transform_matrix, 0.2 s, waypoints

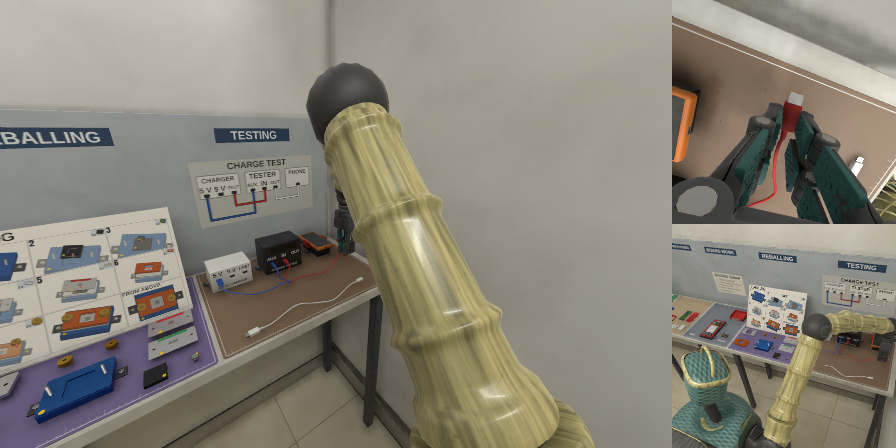R 780 -552 63, 0 0 -100, -100 -10 0, 15. Base. Camera 126 -53 475, 77 -53 -36, -57 -82 0
matrix: 0.096 -0.995 0.003 0.780 -0.995 -0.096 0.000 -0.552 0.001 -0.003 -1.000 0.063; gripper: 0.015
base: 0.000 0.000 0.000

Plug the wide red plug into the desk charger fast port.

matrix: 0.258 -0.966 -0.007 0.781 -0.966 -0.258 0.002 -0.513 -0.004 0.006 -1.000 0.083; gripper: 0.000
